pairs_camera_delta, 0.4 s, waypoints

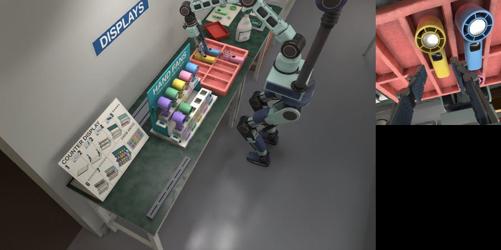R 101 -474 1764, 40 68 61, 45 -73 52, 48. Base. Camera 1266, 0 -59 -81

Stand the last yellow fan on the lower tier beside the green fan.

position x=+20 y=+33 z=+30 rotation rx=+0.5 ry=-0.3 rz=-0.4 | base forward=+0 left=+0 turn_left=+0.0
